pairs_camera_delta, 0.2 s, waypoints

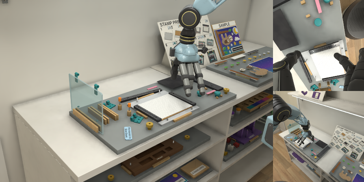R 188 -37 1229, -6 89 46, 30 45 -84, 111, tips 0 -71 177, 30 125 157, 0 63 178, -30 124 157. Base. Camera 1439, 3 -90 -43

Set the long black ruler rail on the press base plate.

position x=-7 y=-4 z=+10 rotation rx=+1.2 ry=+12.5 rz=+7.4 grip=-16 thumb thumb_x=+0 thumb_y=+8 thumb_z=-1 index index_x=+0 index_y=+0 index_z=+0 middle middle_x=+0 middle_y=-11 middle_z=-1 ring ring_x=+0 ring_y=+0 ring_z=+0 | base forward=+0 left=+0 turn_left=+0.0
